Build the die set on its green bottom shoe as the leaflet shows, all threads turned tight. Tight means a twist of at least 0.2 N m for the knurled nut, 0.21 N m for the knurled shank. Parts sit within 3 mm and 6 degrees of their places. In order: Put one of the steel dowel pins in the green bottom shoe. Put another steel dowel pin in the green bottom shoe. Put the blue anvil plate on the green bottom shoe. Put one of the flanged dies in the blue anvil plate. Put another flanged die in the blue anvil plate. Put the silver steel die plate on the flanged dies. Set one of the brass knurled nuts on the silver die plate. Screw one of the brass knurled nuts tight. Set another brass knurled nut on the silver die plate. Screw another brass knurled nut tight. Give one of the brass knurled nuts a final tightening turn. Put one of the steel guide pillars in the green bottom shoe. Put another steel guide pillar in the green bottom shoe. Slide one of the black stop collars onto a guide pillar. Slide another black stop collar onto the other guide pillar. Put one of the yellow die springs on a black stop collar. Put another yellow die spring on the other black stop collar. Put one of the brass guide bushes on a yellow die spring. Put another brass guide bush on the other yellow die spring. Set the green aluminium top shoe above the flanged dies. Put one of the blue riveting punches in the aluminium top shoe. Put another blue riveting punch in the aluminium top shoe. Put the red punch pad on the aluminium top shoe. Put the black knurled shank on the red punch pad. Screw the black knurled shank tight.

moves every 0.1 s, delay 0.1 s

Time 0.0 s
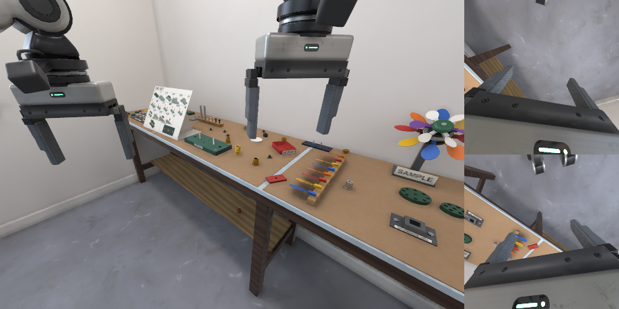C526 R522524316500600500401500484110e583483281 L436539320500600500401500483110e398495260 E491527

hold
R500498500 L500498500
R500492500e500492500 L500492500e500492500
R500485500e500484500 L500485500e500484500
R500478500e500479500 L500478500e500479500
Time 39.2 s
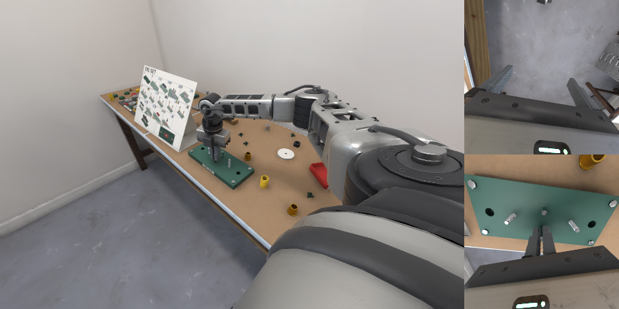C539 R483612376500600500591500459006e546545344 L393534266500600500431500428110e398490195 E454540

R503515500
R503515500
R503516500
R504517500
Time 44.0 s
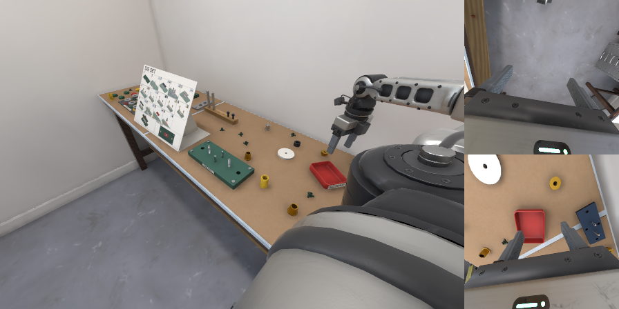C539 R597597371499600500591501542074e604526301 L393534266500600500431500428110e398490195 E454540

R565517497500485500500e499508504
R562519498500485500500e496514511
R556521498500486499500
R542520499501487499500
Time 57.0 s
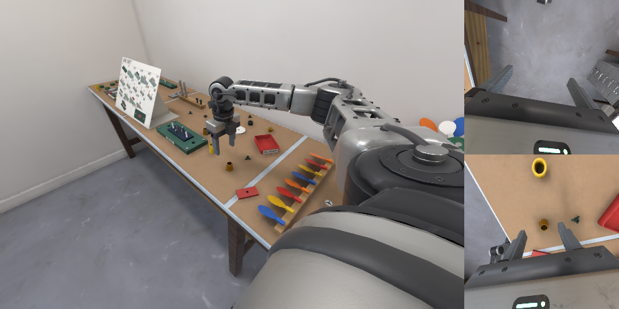C539 R494599374500600501572499569063e556541342 L394534266500600500431500428110e398490195 E454540

R544495474500506500500
R546496473499506500500
R546498472499506500500
R546499473499505500500
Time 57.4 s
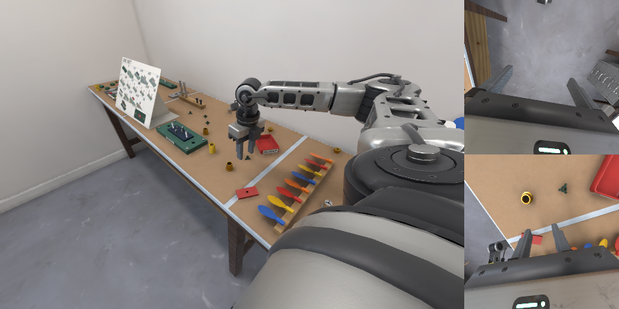C539 R513597363500600501578500562040e576537333 L394534266500600500431500428110e398490195 E454540

R546500473499505500500
R547501473500505500500
R546503473500505499500e532481460
R546504473499506499500e528484458
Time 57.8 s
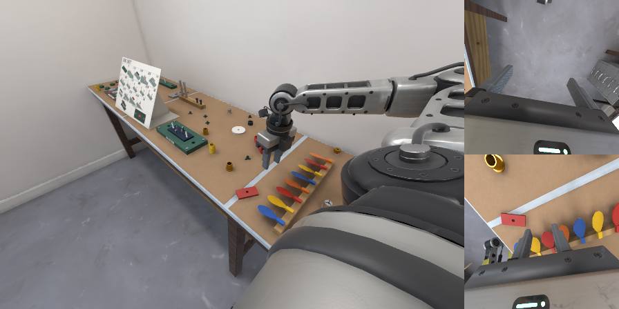C539 R533597351500600501583499556040e593528319 L393534266500600500431500428110e398490195 E454540

R545506473499506500500
R546508473500505500500
R545510473500505500500
R544512474500506500500e511484456
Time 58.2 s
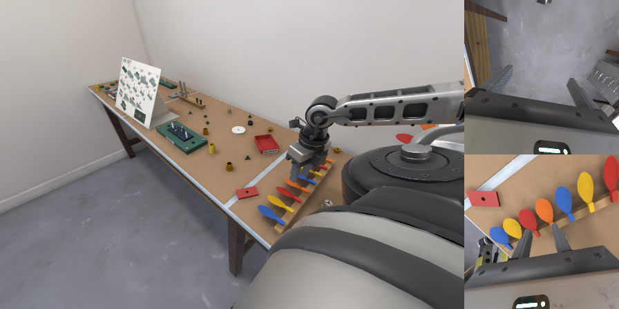C539 R553600340500600501587499549040e604520299 L394534266500600500431500428110e398490195 E454540

R543515476499506500500e508488461
R539518478499505500500e505491468
R529519483500504500500e502496480
R518517489500503499500
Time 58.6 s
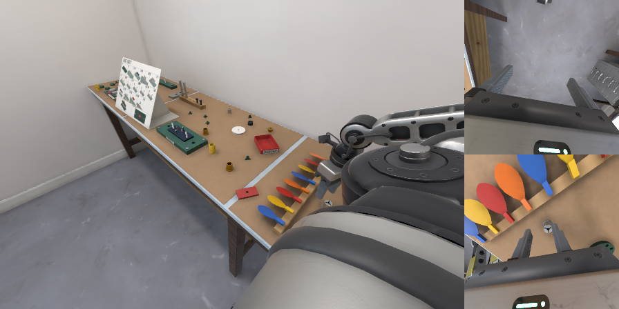C539 R571608329500600500591500541040e608514280 L393534266500600500431500428110e398490195 E454540

R508510496500502499500
R502504499
hold
hold
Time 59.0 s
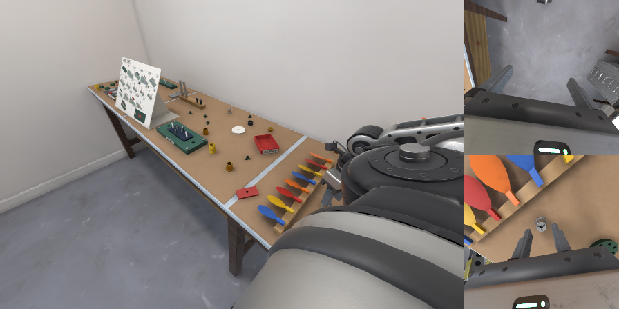C539 R574611327500600500592499539040e608514280 L393534266500600500431500428110e398490195 E454540

R500504501
R499509502
R499514502
R500516501
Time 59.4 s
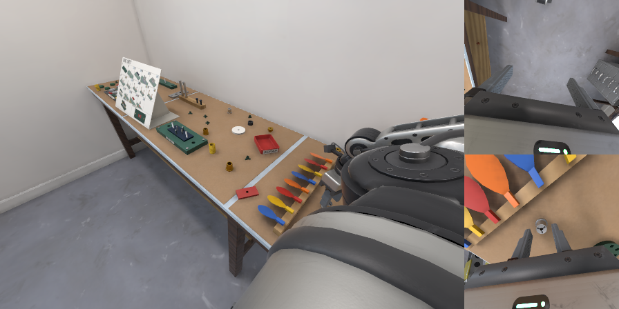C539 R573615328501600500592499539040e608515283 L394534266500600500431500428110e398490195 E454540

R500512500
R500506500
R500502500
R500501500
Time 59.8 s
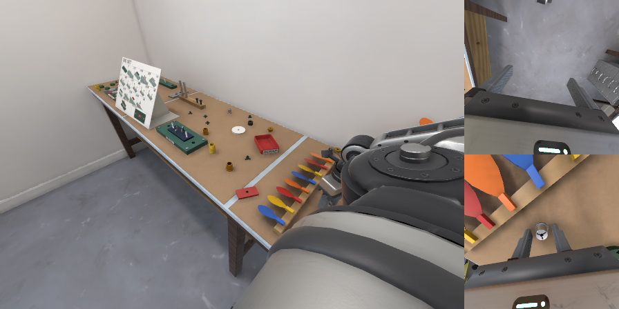C539 R573618328501600500592499539040e608516285 L394534266500600500431500428110e398490195 E454540

hold
R500500500500500501460
hold
hold
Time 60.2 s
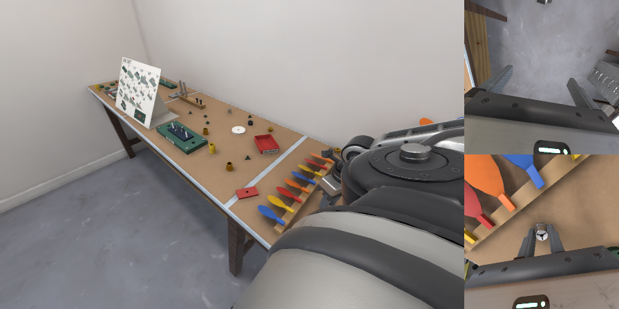C539 R573618328500600500592500539021e608516285 L394534266500600500431500428110e398490195 E454540

hold
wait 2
R498490501
R495480505e501497492
R487474513e499500501
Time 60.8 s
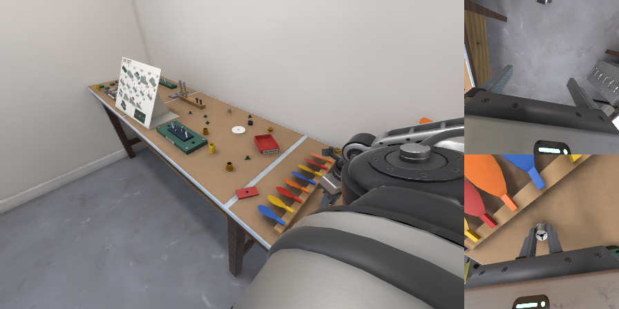C539 R572614329500600500592500540021e608515283 L394534266500600500431500428110e398490195 E454540

R477472522e498503513
R470473528e496507524
R468476532e493510532
R466481533e491513536
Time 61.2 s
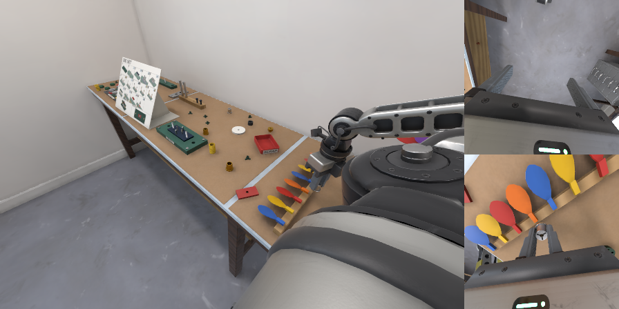C539 R563604338500600500592500540021e607517289 L394534266500600500431500428110e398490195 E454540

R466485532e488516538
R473491527
R481496519
R490499509
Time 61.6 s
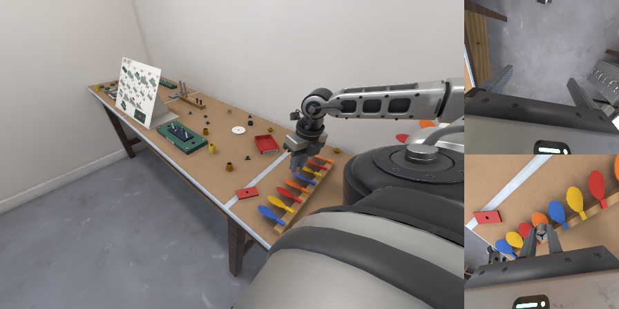C539 R549599351500600500592500539021e601524306 L394534266500600500431500428110e398490195 E454540

hold
R500500500
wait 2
R500500500
B503500500
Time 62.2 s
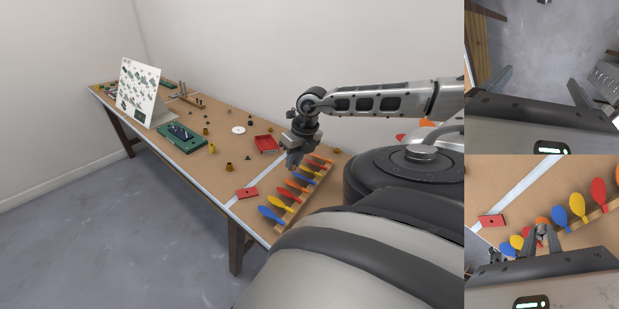C539 R548599352500600500592500539021e601524307 L393534266500600500431500428110e398490195 E454540

B511500500
B523500500
B534500501
B544500501
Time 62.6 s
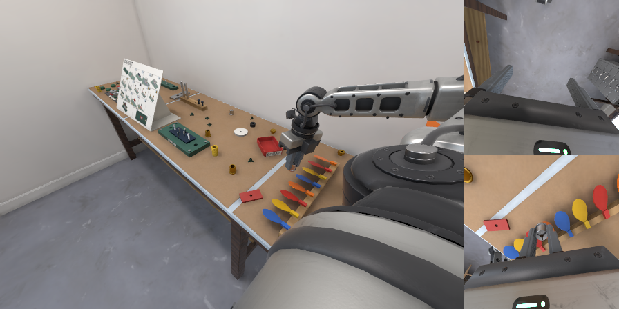C539 R548599352499600500592500539021e601524307 L393534266500600500431500428110e398490195 E454540

B553500501
B559500500
B563500500
B565500501
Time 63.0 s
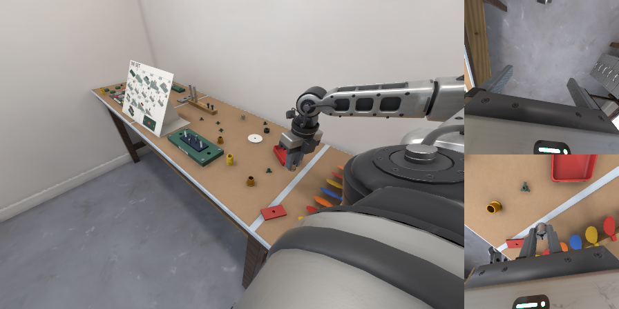C539 R548599352500600500592500539021e603524304 L393534266500600500431500428110e400490192 E454540

B566500501
B564500501
B559500501
B552500501
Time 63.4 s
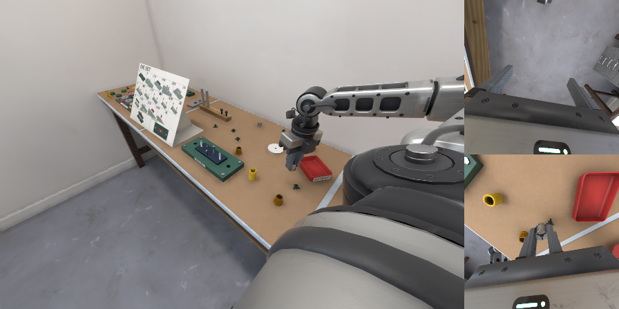C540 R548599352500600500592500539021e603524304 L394534266500600500431500428110e400490192 E454540

B544500500
B534500500
B523500500
B512500501
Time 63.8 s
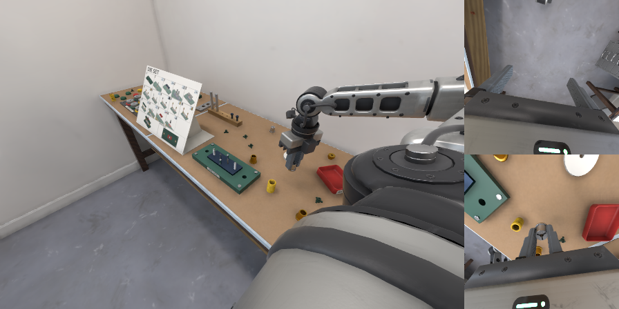C540 R548599352500600500592500539021e601524306 L394534266500600500430500428110e398490195 E454540

hold
hold
hold
hold
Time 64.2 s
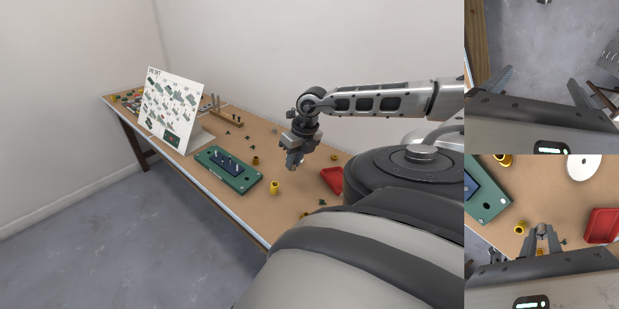C539 R548599352500600500592500539021e601524307 L394534266500600500431500428110e398490195 E454540

hold
hold
R499499500
R490497503500497500500
R480494507500493500500
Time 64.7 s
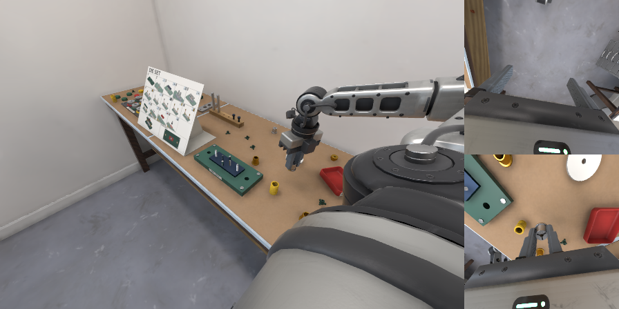C539 R548599352500600500592500539021e601524307 L394534266500600500431500428110e398490195 E454540

R467493512500491500500
R457493515500490500500
R451495516500489500500
R450498516500489500500
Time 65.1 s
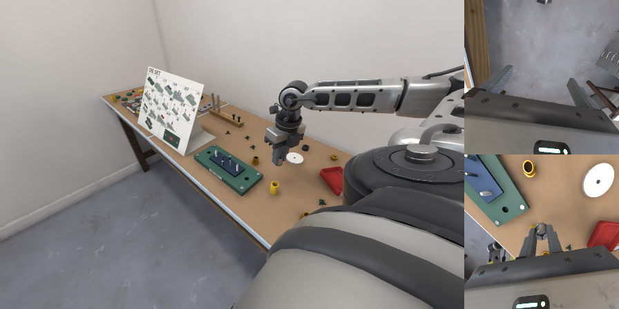C539 R535596357500600500586500550021e594528317 L393534266500600500431500428110e398490195 E454540

R450502517501489500500
R451506517501489500500
R452509516500490500500
R455511514500490501500
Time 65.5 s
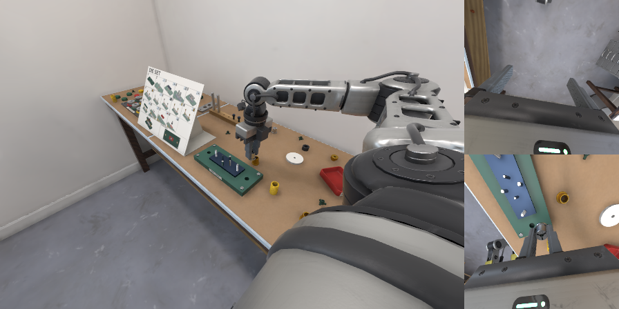C539 R513597364500600500577500564021e578536332 L394534266500600500431500428110e398490195 E454540

R465511511501491501500e469507515
R477509508501493500500e479503509
R489504504500496500500
hold
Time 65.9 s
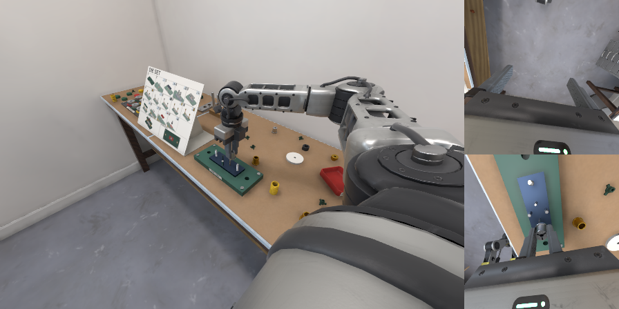C539 R498601369500600500568500574021e564540339 L394534266500600500431500428110e398490195 E454540

hold
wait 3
R501500500
hold
hold
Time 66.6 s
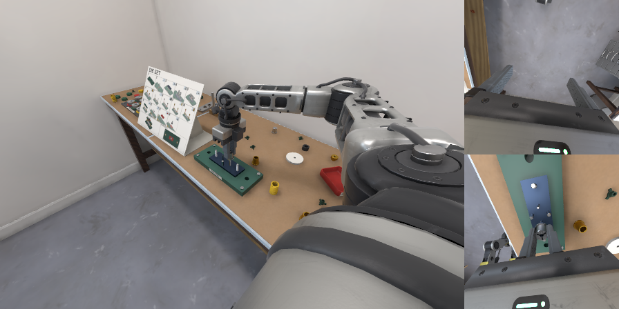C539 R497602369500600500567500574021e563540339 L394534266500600500431500428110e398490195 E454540

hold
R500503500
R500506500
R500507500
R500507500
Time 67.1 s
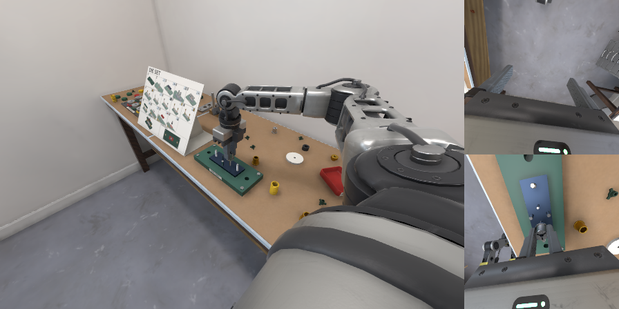C539 R497603369500600500567500574021e563541339 L394534266500600500431500428110e398490195 E454540

R500507500
R500508500
R501511500
R501513500
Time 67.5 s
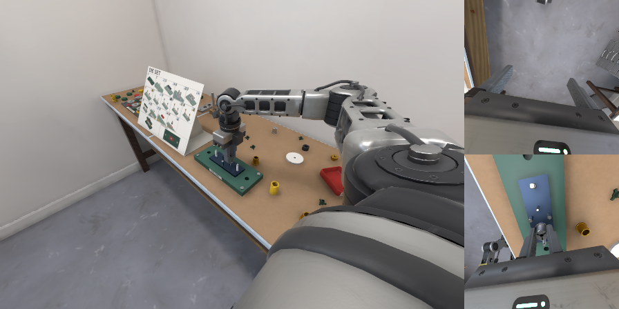C539 R497607369499600500567500574021e562542339 L394534266500600500431500428110e398490195 E454540

R501512500
R501508500
R501504500
hold
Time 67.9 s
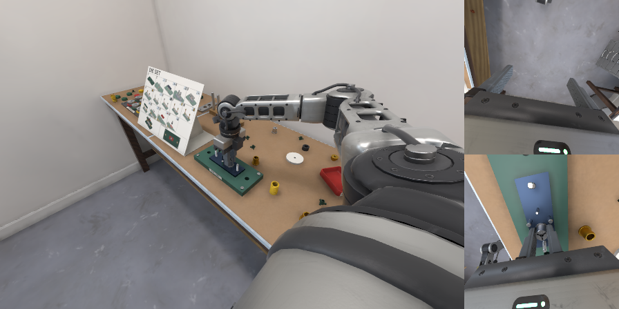C539 R497611369499600500567500574021e562543339 L394534266500600500431500428110e398490195 E454540

hold
R500500500
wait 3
R500500500500500500510
hold
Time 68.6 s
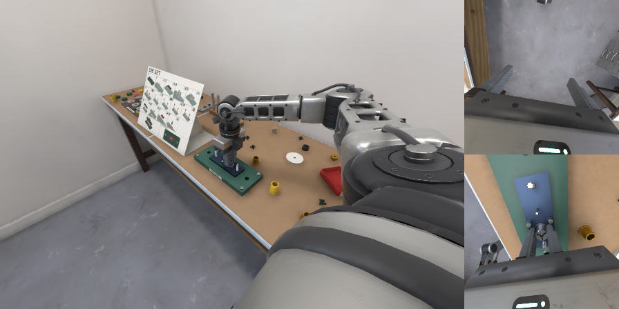C539 R497611369500600500567500574022e562543340 L394534266500600500431500428110e398490195 E454540

hold
hold
R500496500
R501488500
R503480498
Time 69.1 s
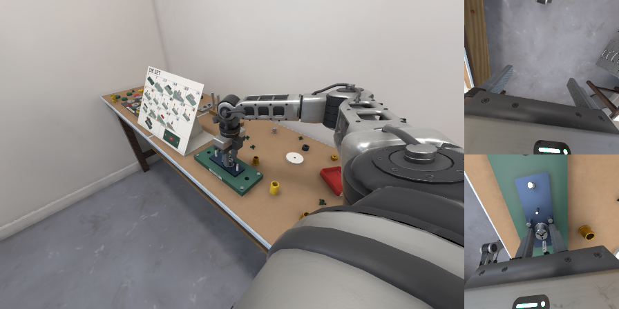C539 R497610369500600500567500574031e562543339 L394534266500600500431500428110e398490195 E454540

R508477492
R515476485
R522475478
R528475473
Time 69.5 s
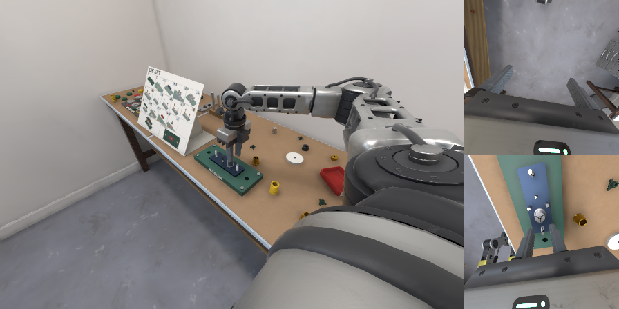C539 R503598363499600500567500574031e571538336 L394534266500600500431500428110e398490195 E454540

R530475471
R530475471
R530477471
R527480474
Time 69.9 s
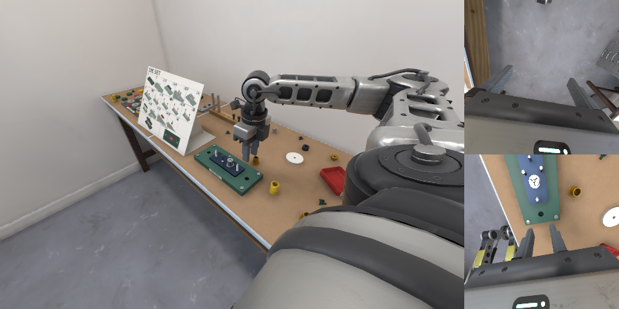C539 R515589352499600500567500574031e582534330 L393534266500600500431500428110e398490195 E454540

R520485480
R513490487
hold
R501499499
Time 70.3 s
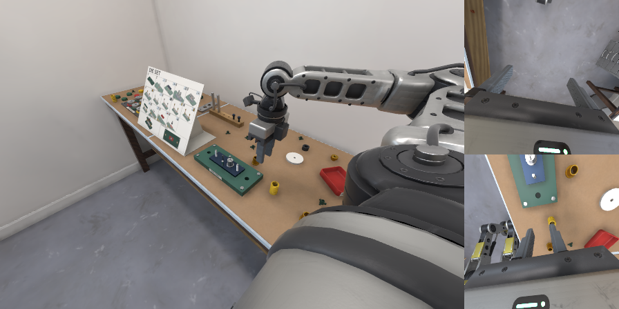C539 R523583345499600500567500574031e591530321 L394534266500600500431500428110e398490195 E454540

hold
hold
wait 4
B502500500
B510500500
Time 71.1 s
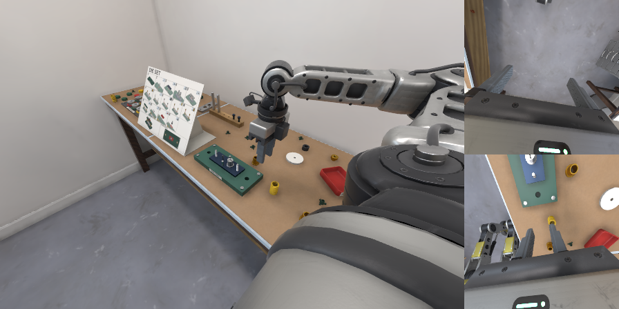C539 R522583345500600500567500574031e591530321 L394534266500600500431500428110e398490195 E454540

R499500501 B523500500
B537500500
B548500499
B556500499
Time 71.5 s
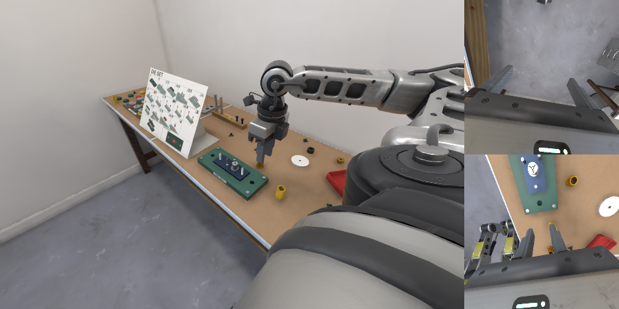C539 R522583345499600500567500574031e588530323 L393534266500600500431500428110e395490197 E454540

B561500499
B562500500
B560500500
B554500500
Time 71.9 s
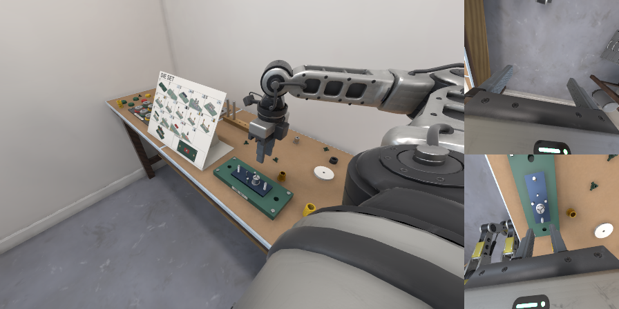C540 R522583345500600500567500574031e591530321 L394534266500600500431500428110e398490195 E454540

B546500499
B535500499
B522500500
B509500500
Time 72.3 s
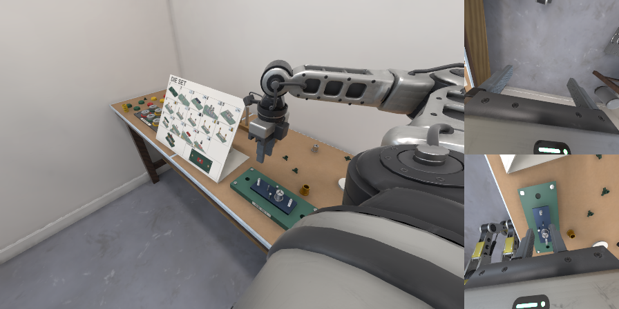C540 R522583345500600500567500574031e591530321 L394534266500600500431500428110e398490195 E454540

hold
hold
hold
hold
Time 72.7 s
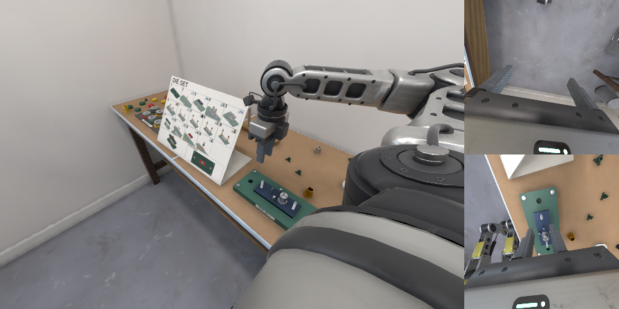C539 R522583345500600500567500574031e590530321 L394534266500600500431500428110e398490195 E454540

hold
hold
R509501507500502500500
R520502515500505500500
R532504523500507500500
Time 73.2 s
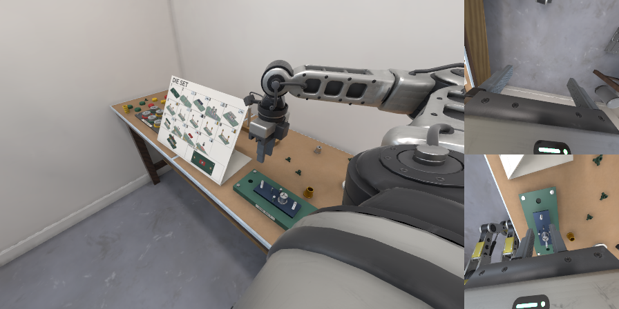C539 R524583346500600500568500574031e591529320 L394534266500600500431500428110e398490195 E454540

R539506529500507500509
R542508532500507500500
R543509533500507500500
R543511533500507500500
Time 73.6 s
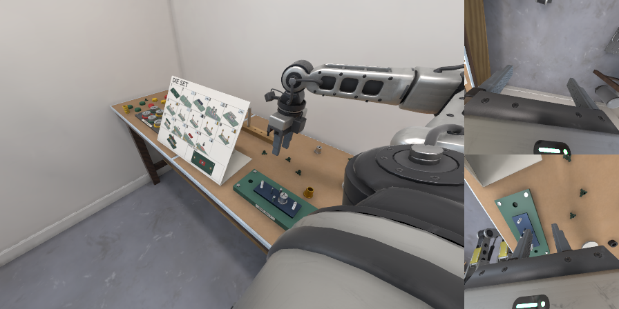C539 R539586358499600500575501566040e596526314 L393534266500600500431500428110e398490195 E454540

R543513532500507500500e503502496
R543514532501506499500
R542515532501506499500
R541517531500506500500
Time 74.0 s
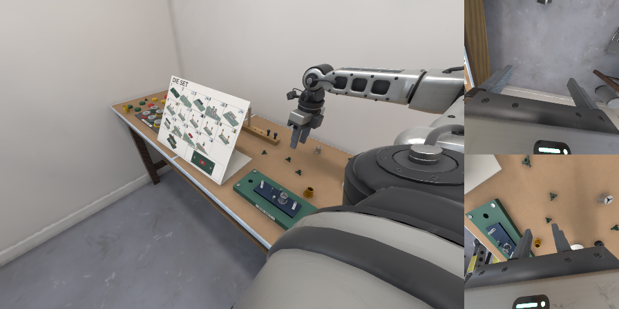C539 R558591372499600500581501558040e598526312 L393534266500600500431500428110e398490195 E454540

R541519531500507500500
R541520532501507500500
R540522531501506499500
R538524529500506499500
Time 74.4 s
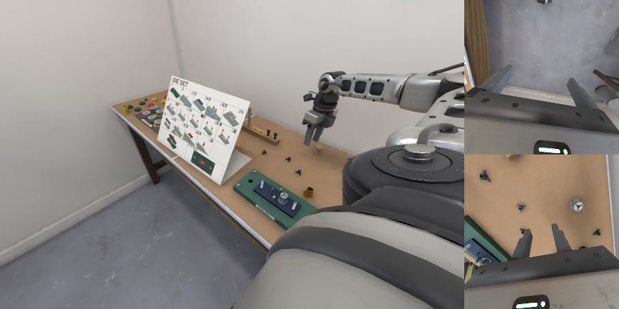C539 R578600387499600500587501549040e592529319 L394534266500600500431500428110e398490195 E454540

R535525527500507500500
R527522521500506500500
R517518515501504499500
R507510508501502499500
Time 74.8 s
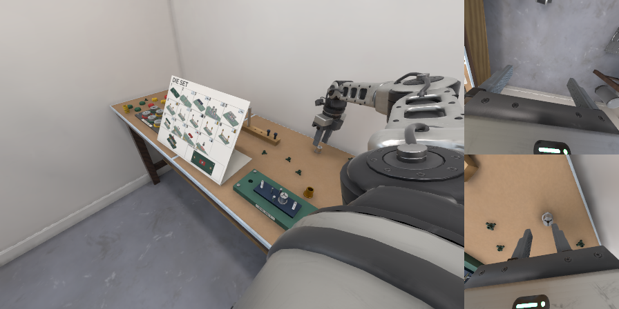C540 R591608396499600499591501541040e584535327 L393534266500600500431500428110e398490195 E454540

R502504502
hold
hold
R500504500500501500500
